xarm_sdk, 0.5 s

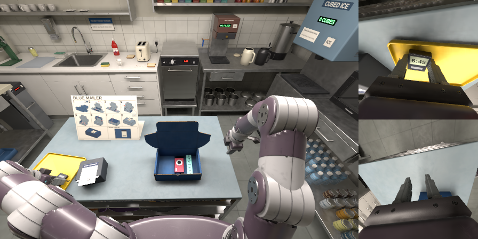R 470 -264 1021, 20 0 -98, -98 0 -20, 36. L 350 649 902, 33 -9 -94, 28 96 0, 52. Base. Head 0 43. Camera 25 2 1658, 73 0 -69, 0 -100 0
right.set_servo_cartesian([470.2, -264.2, 1020.7, -168.2, -0.3, -89.8])
right.set_gripper_position(329)
left.set_servo_cartesian([349.9, 648.7, 902.1, 179.8, 20.1, 163.5])
left.set_gripper_position(470)
base.move(0.0, 0.0, 0.0)
head.move(0.0, 43.4)

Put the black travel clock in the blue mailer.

right.set_servo_cartesian([470.3, -263.7, 1020.8, -168.2, -0.2, -89.8])
left.set_servo_cartesian([353.0, 631.3, 961.7, 178.8, 18.8, 165.4])
left.set_gripper_position(443)
base.move(0.1, 0.0, 0.0)
